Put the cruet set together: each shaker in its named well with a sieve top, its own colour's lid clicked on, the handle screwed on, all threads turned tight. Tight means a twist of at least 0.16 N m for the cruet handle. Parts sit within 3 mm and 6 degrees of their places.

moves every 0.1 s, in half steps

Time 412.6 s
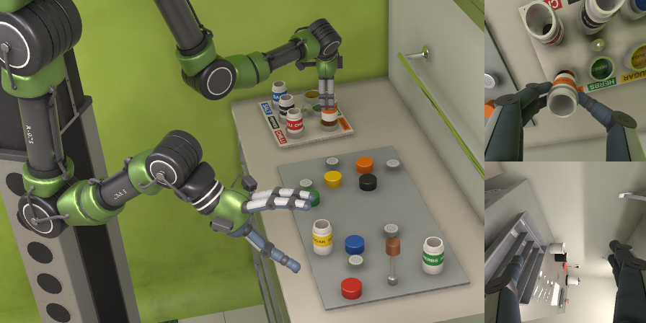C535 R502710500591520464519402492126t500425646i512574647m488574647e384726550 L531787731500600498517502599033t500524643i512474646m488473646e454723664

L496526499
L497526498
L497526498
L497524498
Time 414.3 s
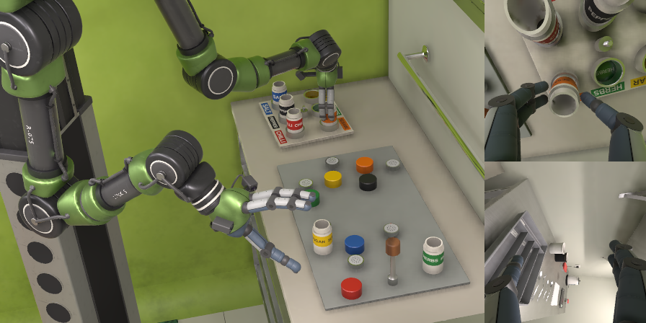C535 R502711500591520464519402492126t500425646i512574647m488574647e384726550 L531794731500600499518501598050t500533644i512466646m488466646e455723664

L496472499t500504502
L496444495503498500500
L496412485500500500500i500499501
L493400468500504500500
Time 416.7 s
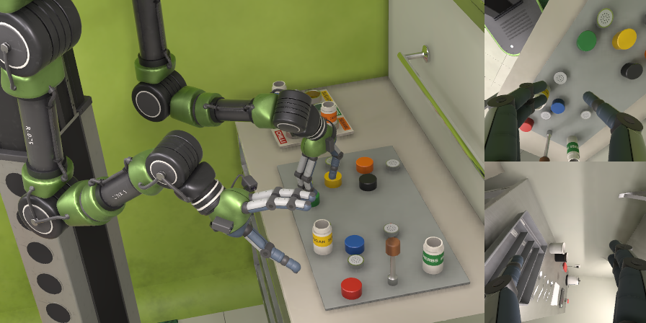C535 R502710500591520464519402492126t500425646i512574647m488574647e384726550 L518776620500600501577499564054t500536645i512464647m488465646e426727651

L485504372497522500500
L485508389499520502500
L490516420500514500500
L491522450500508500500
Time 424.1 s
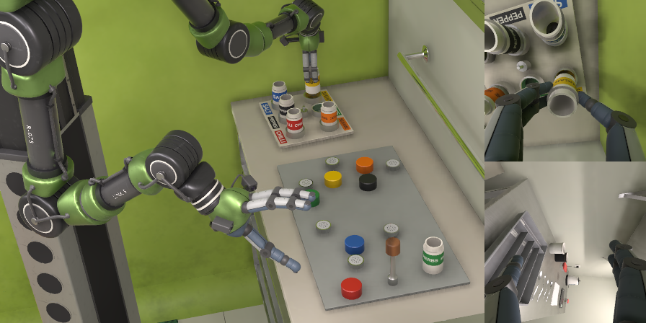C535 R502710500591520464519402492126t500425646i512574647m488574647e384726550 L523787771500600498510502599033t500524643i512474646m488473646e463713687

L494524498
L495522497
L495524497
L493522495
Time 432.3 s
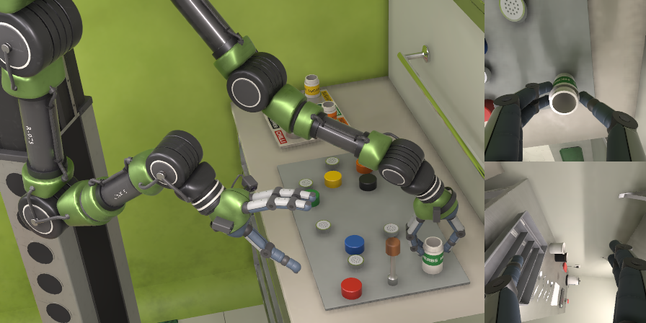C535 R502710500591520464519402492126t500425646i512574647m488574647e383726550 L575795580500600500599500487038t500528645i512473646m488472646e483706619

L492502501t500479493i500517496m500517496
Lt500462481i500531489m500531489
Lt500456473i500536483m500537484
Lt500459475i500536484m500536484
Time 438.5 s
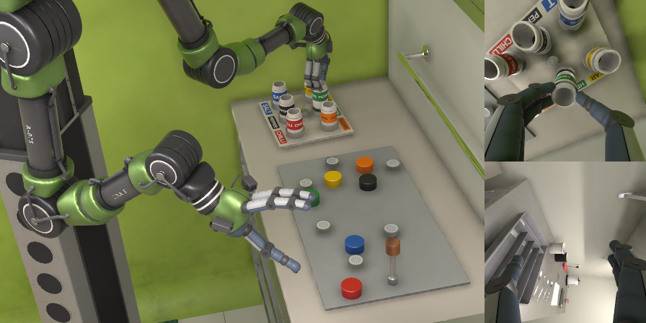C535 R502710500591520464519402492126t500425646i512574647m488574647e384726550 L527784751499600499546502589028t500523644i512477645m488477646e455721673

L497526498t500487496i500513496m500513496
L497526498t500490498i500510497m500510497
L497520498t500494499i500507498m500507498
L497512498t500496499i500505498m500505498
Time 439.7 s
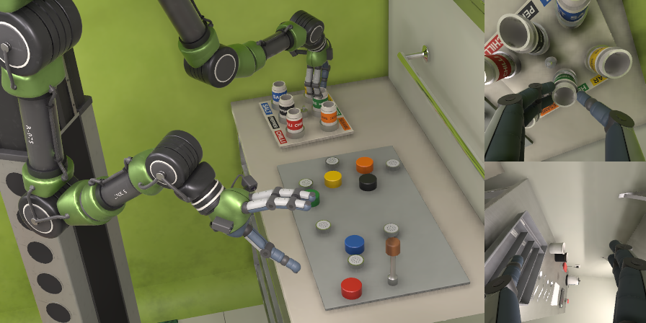C535 R502710500591520464519402492126t500425646i512574647m488574647e384726550 L527789751499600499546502589032t500526646i512476646m488476646e456720673

Lt500504500i500496500m500496500
Lt500505500i500495500m500495500
Lt500509500i500490500m500491500
L497500498501500498500t500508500m500492500
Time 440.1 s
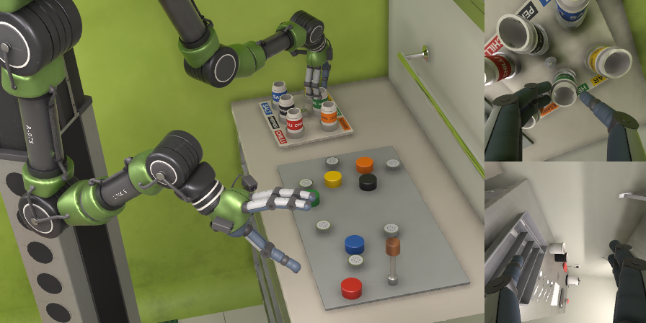C535 R502710500591520464519402492126t500425646i512574647m488574647e384726550 L527789751499600499547502588046t500533646i512469646m488469647e456720673

L497496498
L496476492504500498500i500497500
L497452483
L498438450501506498500
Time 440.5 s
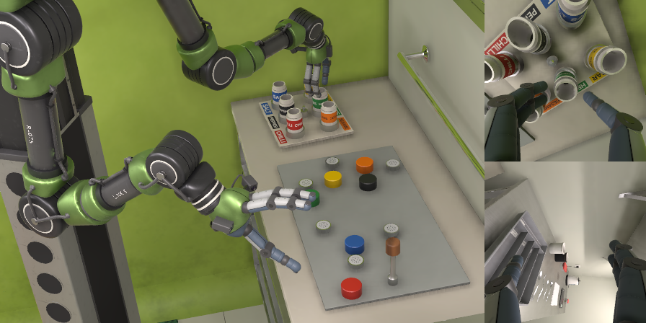C535 R502710500591520464519402492126t500425646i512574647m488574647e384726550 L527785749500600500547500588054t500536646i512465646m488465646e454721671

L498442416500512500500t500497500i500503500m500503500
L498466384500518500500t500488498i500508499m500509499
L500492368500522500500t500497500i500502500m500502500
L502514362500524500500t500485496i500511498m500511498
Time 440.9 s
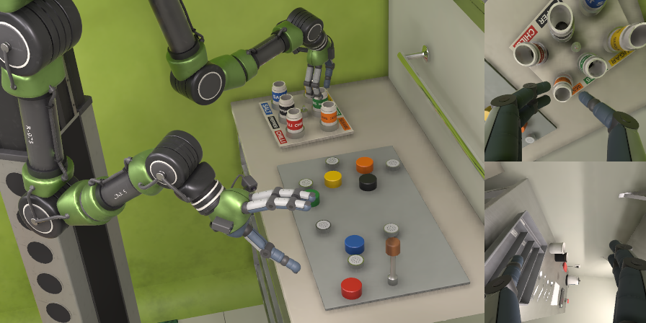C535 R502711500591520464519402492126t500425646i512574647m488574647e384726550 L528779731500600501556499583042t500530645i512470646m488470646e448725662

L502528362497524500500t500504501i500498501m500498501
L501534364497524500500
L501538364498524499500
L501538364498524499500m500497500
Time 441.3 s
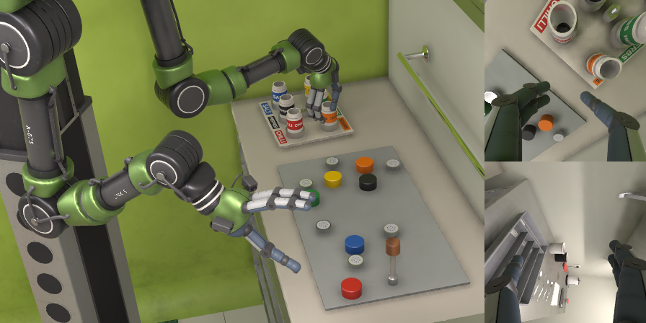C535 R502710500591520464519402492126t500425646i512574647m488574647e384726550 L528785708500600500567500574046t500532646i512469647m488469647e438727652

L501538366500524500500
L499536380500520500500
L499536397498518499500
L499534428498512499500
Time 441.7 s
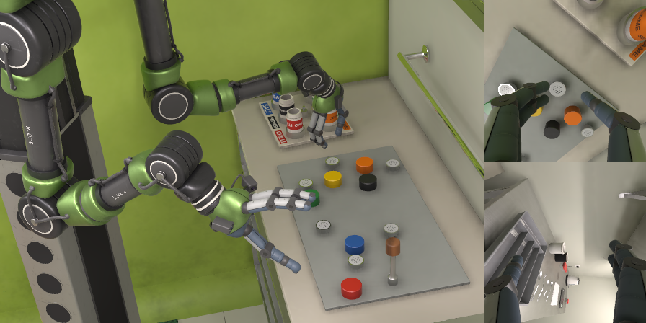C535 R502711500591520464519402492126t500425646i512574647m488574647e384726550 L529791688500600501575500566048t500533646i512468647m488468647e431727648

L499532456498508499500
L498524479
hold
hold
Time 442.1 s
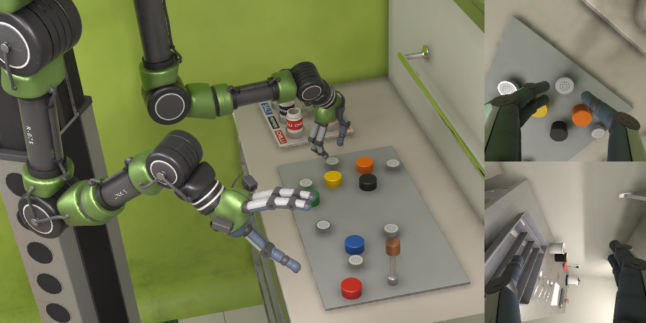C535 R502710500591520464519402492126t500425646i512574647m488574647e384726550 L529794685500600500577500564048t500533646i512468647m488468647e430727648

hold
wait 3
L500526500
L501548498t500495500i500505500m500504500
L501560498m500505500
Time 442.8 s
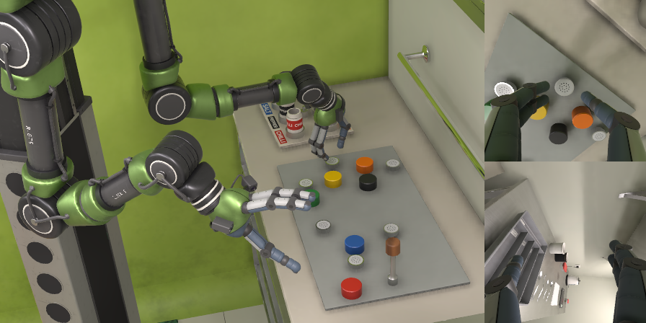C535 R502710500591520464519402492126t500425646i512574647m488574647e384726550 L529798685500600500577500564046t500532646i512469647m488468647e430727648

L500552497t500495500i500505500m500505500
L498532499t500494500i500505500m500505500
Li500505500m500505500
Lt500499500i500501500m500501500
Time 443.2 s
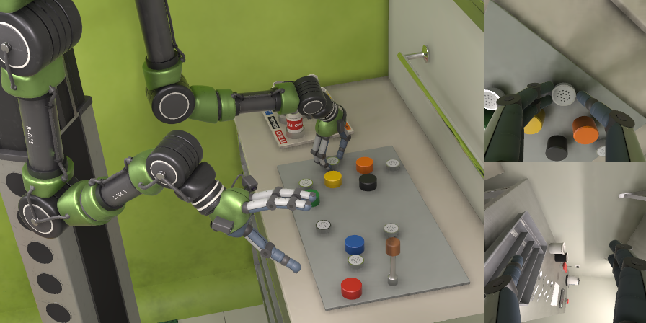C535 R502710500591520464519402492126t500425646i512574647m488574647e384726550 L529804685500600500577500564033t500525646i512475647m488475647e432727648

Lt500488496i500509498m500509498
Lt500479492i500516495m500516495
Lt500475489i500520493m500520493
Lt500479492i500518494m500518494
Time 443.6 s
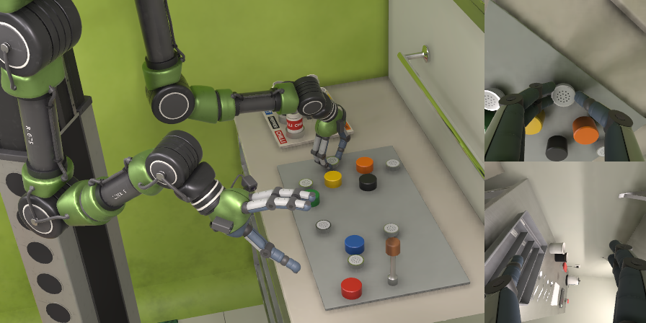C535 R502710500591520464519402492126t500425646i512574647m488574647e384726550 L529804685500600500577500564027t500521644i512477646m488476646e432727648

L497498500t500481493i500517494
L496476502t500483494
L494450508500496500500i500516495m500517495
L487424530500490500500t500484494
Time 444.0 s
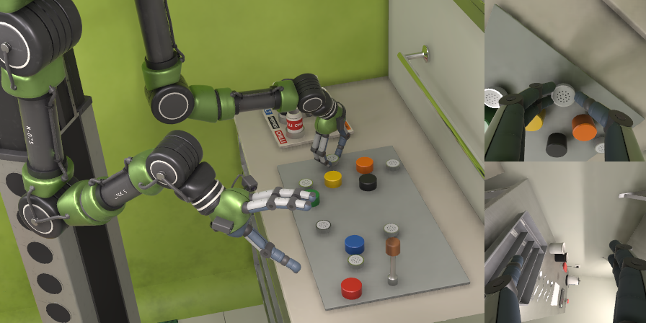C535 R502710500591520464519402492126t500425646i512574647m488574647e384726550 L529801685500600500576500564027t500521644i512478646m488476646e431727648

L476410554500482500500i500515495m500516495
L467416582500474500500
L460430602500466500500
L457448617500462500500t500485495m500515495
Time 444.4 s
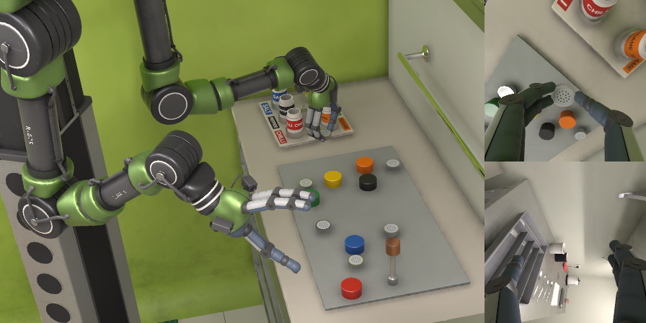C535 R502710500591520464519402492126t500425646i512574647m488574647e384726550 L525787697501600500567500574027t500521644i512478646m488476646e430727648

L454460624502460501500
L453470626502460501500
L452478628502458501500i500514496
L452480628500458500500
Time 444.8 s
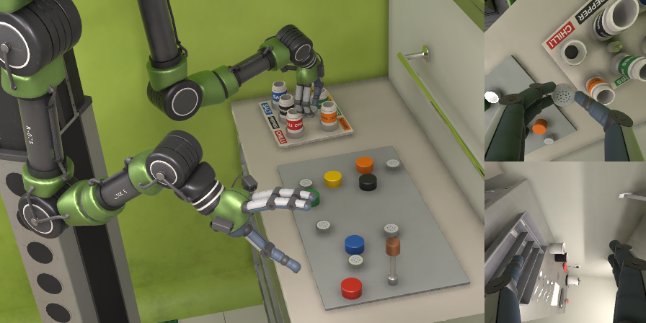C535 R502710500591520464519402492126t500425646i512574647m488574647e384726550 L518781718500600500548500588027t500522644i512478646m488476646e435727651

L452482628502458501500
L452480628502458501500t500485495
L452480628502458501500
L452480628502460501500
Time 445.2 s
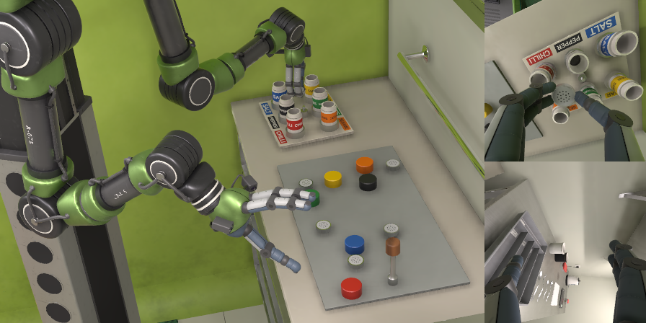C535 R502710500591520464519402492126t500425646i512574647m488574647e384726550 L511778740500600500525500597027t500522644i512478646m488476646e442726659

L453482623502460501500t500486496i500513496m500514496
L457486614502464501500m500513496
L462490596500468500500t500487496i500512496
L472502568500476500500
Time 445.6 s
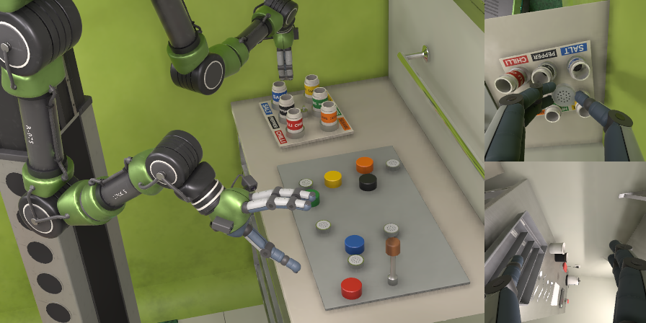C535 R502710500591520464519402492126t500425646i512574647m488574647e384726550 L504776760500600499504501600028t500522645i512478646m488477646e448723671

L480512542t500488497i500510497m500511497
L489514519503494500500t500489497
hold
L496502499i500509497m500510497
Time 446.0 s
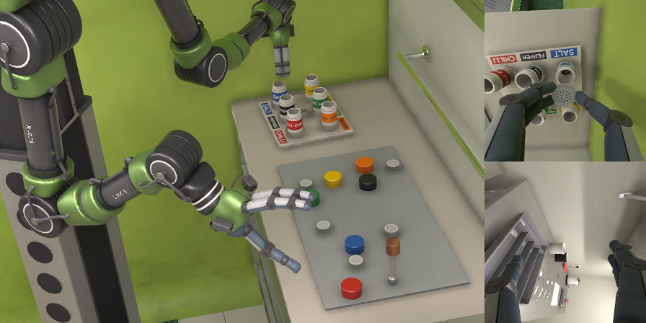C535 R502710500591520464519402492126t500425646i512574647m488574647e384726550 L502778765500600500498500600028t500523645i512478646m488477646e449721675

Lt500490497i500508498m500509498
Lt500491498m500508498
Li500507498
Lt500492498
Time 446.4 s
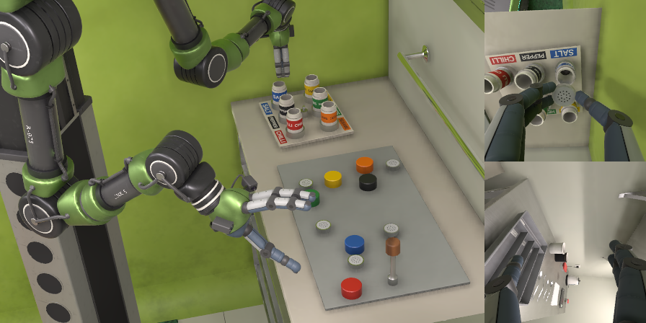C535 R502710500591520464519402492126t500425646i512574647m488574647e384726550 L502778765500600500498500600028t500523645i512478646m488477646e449722674

Li500506498m500507498
Lt500493498m500506498
Lt500494498i500505498
Li500505499
Lt500493498
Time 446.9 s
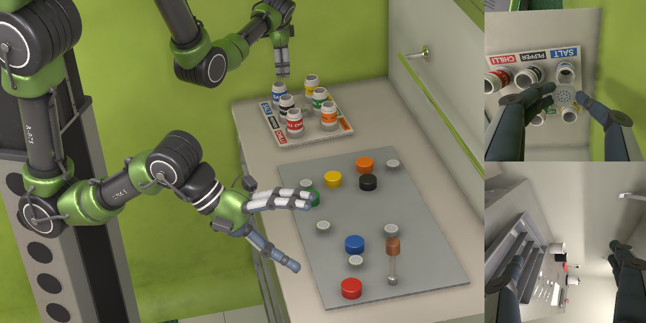C535 R502710500591520464519402492126t500425646i512574647m488574647e384726550 L502778765500600500498500600029t500523645i512478646m488477646e449722674

L491506499t500489497i500508498m500509498
L480514501t500487496i500510497m500511497
L474522502
L476526500t500489496m500510497
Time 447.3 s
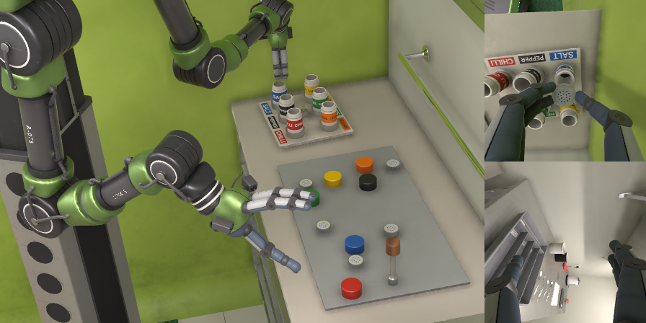C535 R502710500591520464519402492126t500425646i512574647m488574647e384726550 L500779766500600500498500600028t500523645i512478646m488477646e448722674

L484526499t500490497i500508498m500509498
L490526498t500491498
L494526498
L496526499
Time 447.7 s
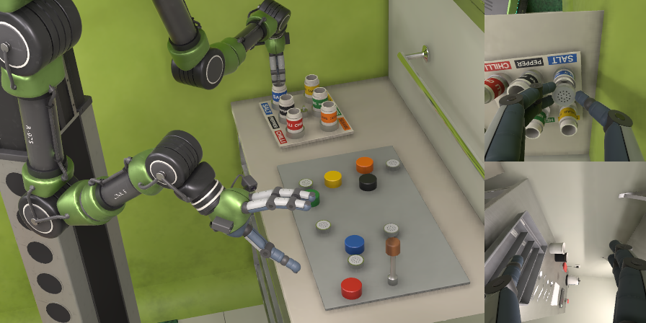C535 R502710500591520464519402492126t500425646i512574647m488574647e384726550 L498784766500600500498500600028t500523645i512478646m488477646e448722674

L497522498t500491497i500507498m500507498
Lt500493498i500505499m500506499
Lt500495499i500504499m500505499
Lm500504499
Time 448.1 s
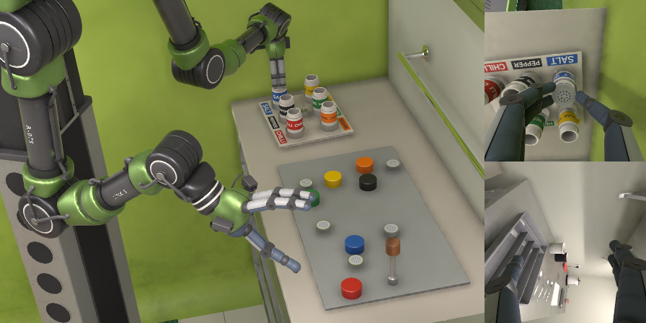C535 R502710500591520464519402492126t500425646i512574647m488574647e384726550 L498787766500600500498500600029t500523646i512478647m488476647e448722674

Lt500496499i500504499
Lt500496499i500503499
Lt500497499i500502499m500502499
L496502499t500499500i500501500m500501500
Lt500501500i500499500m500499500
L496502499500502500500t500502500i500498500m500498500
Lt500503500i500497500m500497500
Lt500504500i500496500m500496500
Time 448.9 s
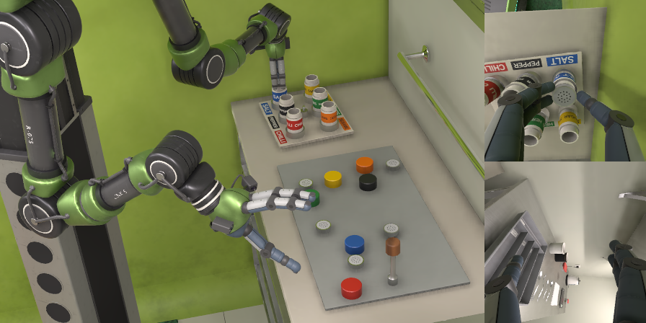C535 R502711500591520464519402492126t500425646i512574647m488574647e384726550 L498787766500600500498500600034t500526646i512476647m488474647e448722674

Lt500508500i500492500m500493500
Lt500506500m500495500
L497494498
L500476493
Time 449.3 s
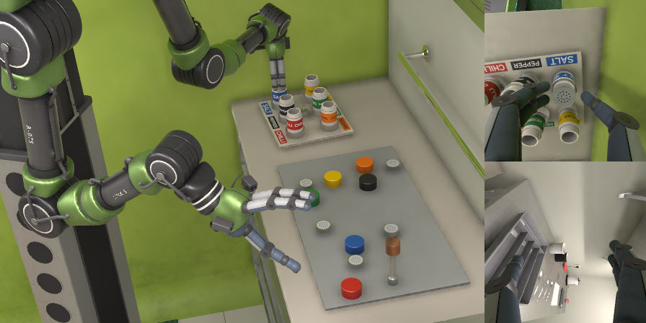C535 R502710500591520464519402492126t500425646i512574647m488574647e384726550 L498787766500600500499500600047t500533646i512469647m488469647e448722674

L509454484
L528444456500502500500
L551450428500506500500
L571470403500510500500
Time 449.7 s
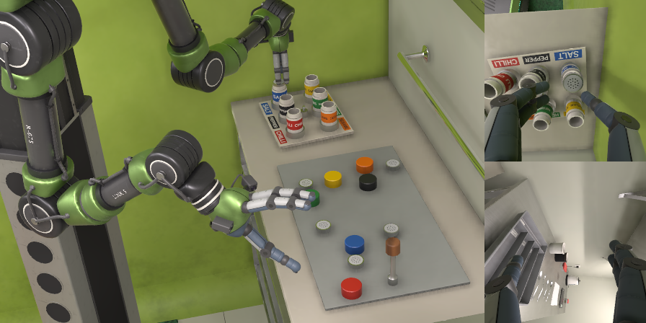C535 R502710500591520464519402492126t500425646i512574647m488574647e384726550 L502779760500600501500499600048t500533646i512468647m488468647e448723671

L579490394498512499500
L581508388497512500500
L581514391498512499500
L581518388500512500500
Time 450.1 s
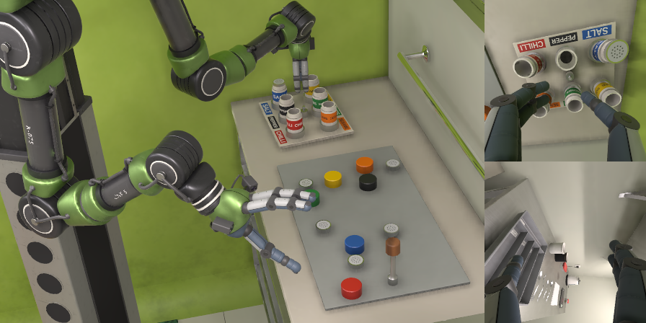C535 R502711500591520464519402492126t500425646i512574647m488574647e384726550 L516779742500600500507500600048t500533646i512468647m488468647e448724664

L581518391500514500500
L583518389498514499500
L580518390498512499500
L581516391498512499500
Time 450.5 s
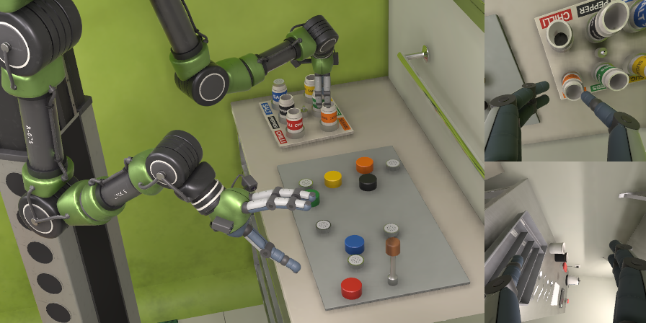C535 R502710500591520464519402492126t500425646i512574647m488574647e384726550 L530782724500600500514500599048t500533646i512468647m488468647e451724660

L581516391498512499500
L583518389498514499500
L581518388498514499500
L581518388500512500500
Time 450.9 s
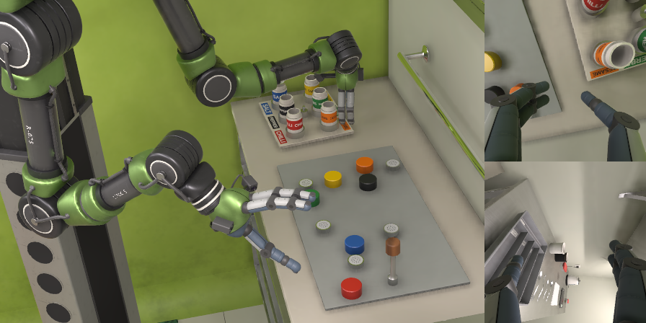C535 R502710500591520464519402492126t500425646i512574647m488574647e384726550 L545785706500600500522500598048t500533646i512468647m488468647e456723657

L580516390500512500500
L580516390500512500500
L577518393498512499500
L569522405500512497500
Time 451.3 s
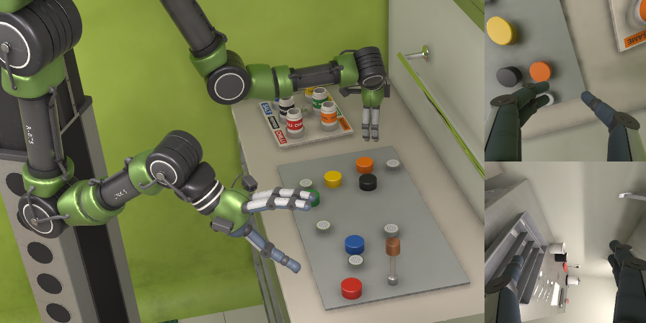C535 R502710500591520464519402492126t500425646i512574647m488574647e384726550 L559788687499600500528500596048t500533646i512468647m488468647e466720654

L556528420500510497500
L538532446
L520532468
L505524486
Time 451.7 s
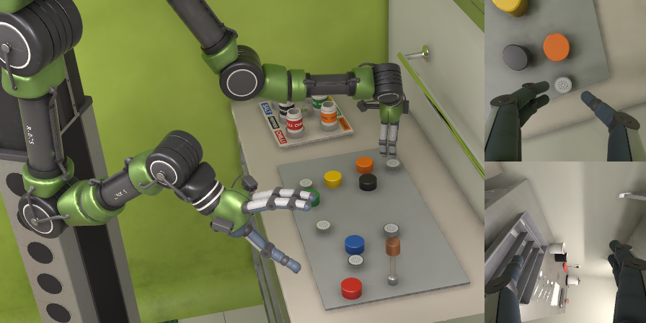C535 R502711500591520464519402492126t500425646i512574647m488574647e383726550 L567793677500600500532500595048t500533646i512468647m488468647e474717652

hold
hold
hold
hold
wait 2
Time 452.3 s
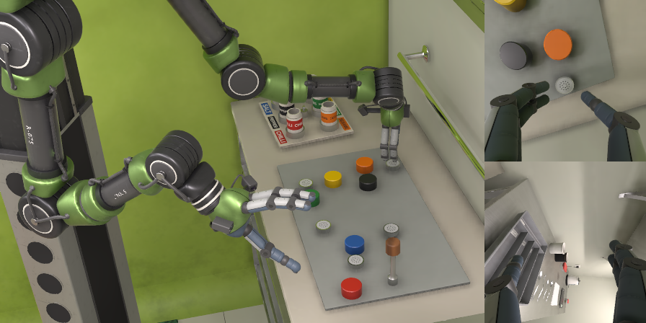C535 R502710500591520464519402492126t500425646i512574647m488574647e383726550 L567795676500600500532500595048t500533646i512468647m488468647e474717651

L496522499
L494546501t500495500i500504500m500504500
L494558501t500494500i500510500m500505500
L494550501i500506500m500505500
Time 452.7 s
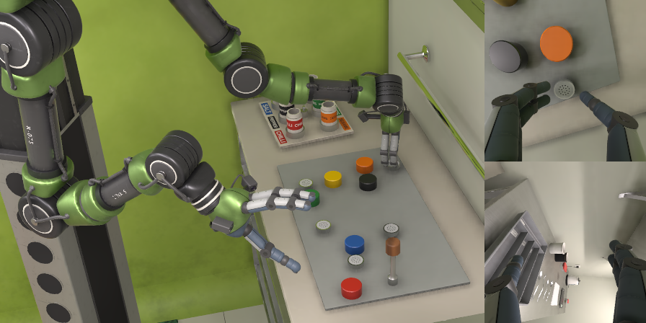C535 R502710500591520464519402492126t500425646i512574647m488574647e383726550 L567801676500600500532500595041t500530646i512471647m488471647e477715652

L496528499500500500500t500494500i500505500m500505500
Lt500495500i500504500m500505500
L494500498t500498499i500501500m500501500
Lt500488496i500509498m500509498
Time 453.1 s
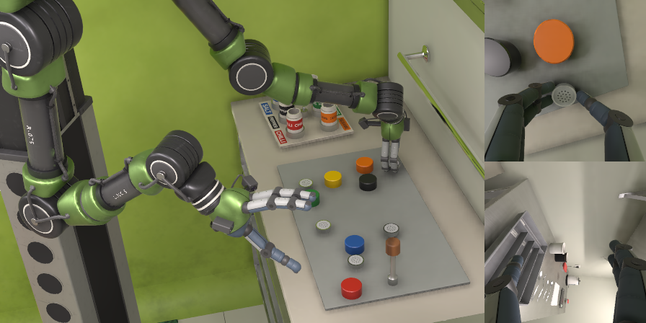C535 R502710500591520464519402492126t500425646i512574647m488574647e383726550 L567805676500600500532500595032t500525646i512476647m488475647e479714652

Lt500476490i500518494m500518494
Lt500469485i500524490m500525490
Lt500473487i500523491m500523491
L494492501t500475489
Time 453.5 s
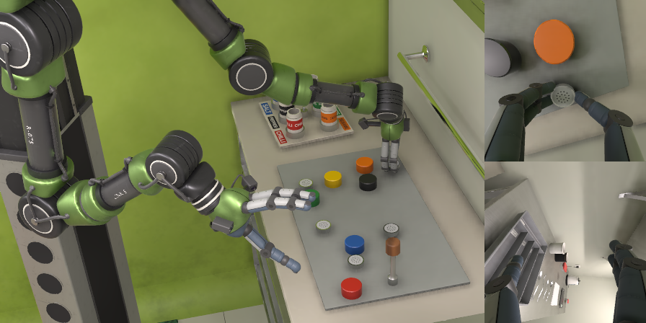C535 R502710500591520464519402492126t500425646i512574647m488574647e383726550 L567805676500600500532500595027t500521644i512478646m488476646e479714652

L491472506t500476490m500523492
L487450518500498500500
L475434546500494500500
L463432577500490500500
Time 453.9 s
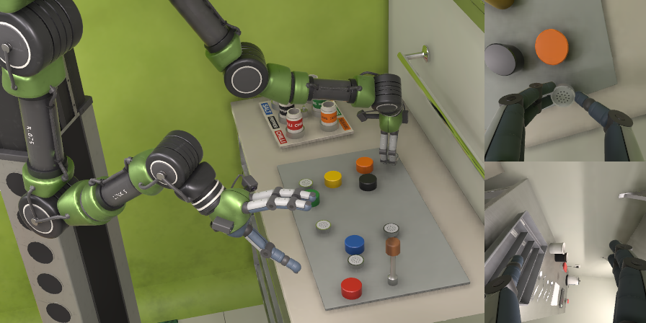C535 R502711500591520464519402492126t500425646i512574647m488574647e383726550 L566799679500600500532500595027t500521644i512478646m488476646e475716653

L449440604500488500500
L444454617500486500500
L440464624500484500500t500477490i500522492m500522492
L441468625500484500500
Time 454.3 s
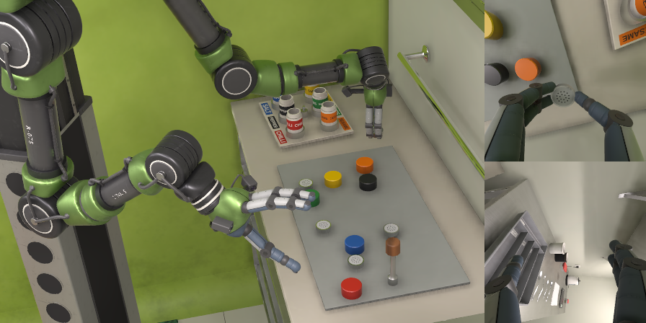C535 R502710500591520464519402492126t500425646i512574647m488574647e383726550 L558790698500600500524500597027t500521644i512478646m488476646e468719658

L439470626500484500500
L441468625503484500500
L440470624503484500500
L440470624502484501500
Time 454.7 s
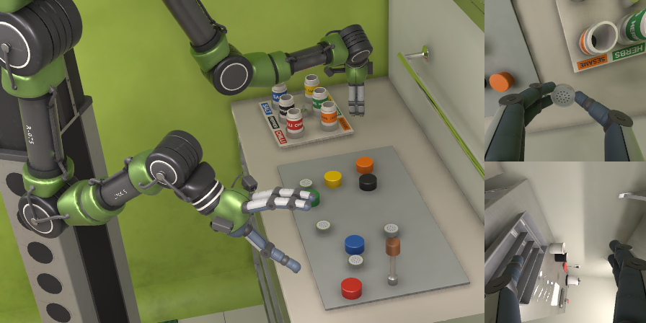C535 R502710500591520464519402492126t500425646i512574647m488574647e384726550 L549785719500600500515500599027t500521644i512478646m488476646e465720664

L439470626500484500500
L440468627500484500500
L439470626502484501500
L440468624502484501500
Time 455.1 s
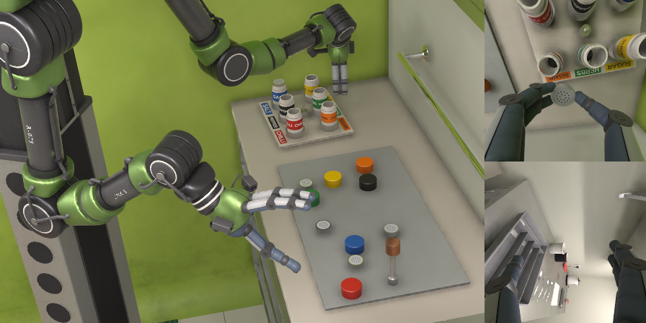C535 R502710500591520464519402492126t500425646i512574647m488574647e384726550 L539780741500600499506501600027t500521644i512478646m488476646e464718672

L440468624503484500500
L441472622501484498500
L445480613500486500500
L452490596500488500500
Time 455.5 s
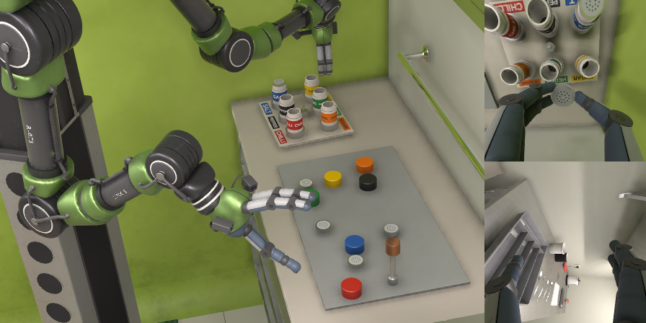C535 R502710500591520464519402492126t500425646i512574647m488574647e384726550 L530775762500600499497501600027t500521644i512478646m488476646e465714682

L466508566502492501500
L476520537
L488518514
hold
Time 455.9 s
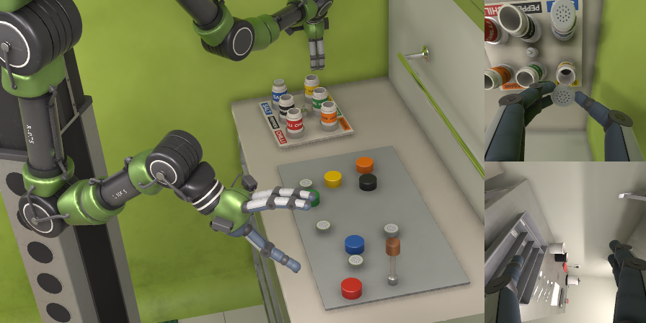C535 R502710500591520464519402492126t500425646i512574647m488574647e384726550 L526778771500600500493500600027t500521644i512478646m488476646e466711687

L497500498501498498500
L495500497
hold
L494500498500500500500t500477491m500523491
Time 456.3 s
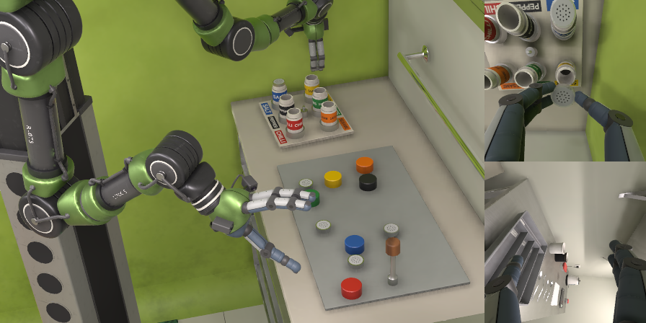C535 R502710500591520464519402492126t500425646i512574647m488574647e384726550 L526778771500600500492500600027t500521644i512478646m488476646e466711687

hold
L497498498
hold
Lt500478491i500521492m500522492
